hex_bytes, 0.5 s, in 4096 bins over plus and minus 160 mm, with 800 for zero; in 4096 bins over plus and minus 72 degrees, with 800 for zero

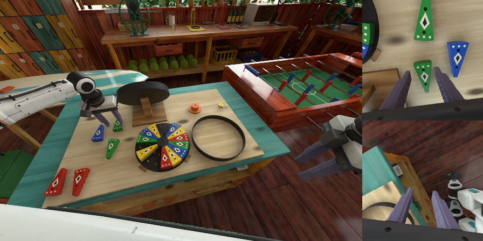R 378 375 138, 0 100 0, -38 0 -93, 45. L -346 479 404, -4 99 15, -97 0 -25, 56. Base. Head 7 49. Camera 559, 0 75 66, 100 0 0

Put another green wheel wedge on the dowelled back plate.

800800800800800800A6D7918248398067FD809905800800800800800
